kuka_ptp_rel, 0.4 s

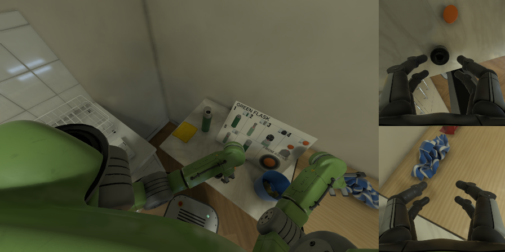R joints 30 -24 75 50 121 84 -62, 449 -569 146, 12 -69 -71, -98 -18 0, 56, tips 18 -36 147, 18 36 146, -18 36 146, -18 -36 146. L joints -46 -33 83 50 43 -123 142, 338 -68 80, 0 0 -100, -60 -80 0, 57, tips 18 37 147, 18 -36 146, -18 -36 147, -18 37 147. Torso joints 732. Base. Camera 100 24 788, 54 20 -82, 35 -94 0

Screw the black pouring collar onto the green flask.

R: GRIP(55.9)
L: PTP_REL {A1 0.79, A2 2.35, A3 -4.41, A4 -0.91, A5 -2.56, A6 4.44, A7 -3.34}
L: GRIP(57.8)
